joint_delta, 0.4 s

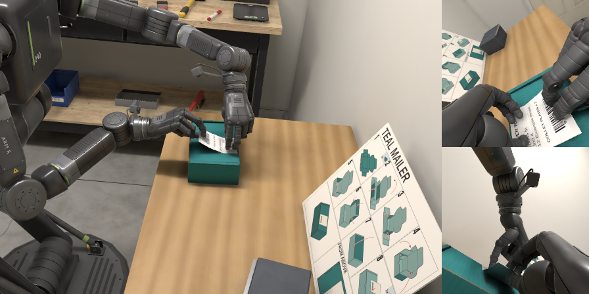R joints 12 15 -53 108 110 53 -99, 480 -17 948, 86 6 -51, 51 1 86, 0, tips 15 42 124, 24 54 125, 6 54 125, -10 43 56, -22 42 51. L joints 73 15 -75 61 92 -60 -37, 562 -17 932, 0 0 -100, -24 97 0, 25, tips 16 -26 124, 24 -66 125, 6 -66 125, -10 -40 66, -21 -39 60. Torso joints 341. Base. Camera 536 -1087 1637, 0 83 -56, 100 5 8

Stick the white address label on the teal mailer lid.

R495499502508500505502504t500496500i500504500m500503500r500500500l500500500 L494500498497500503495502t498499500i500498501m501497502r500501499l501500499 B500500500
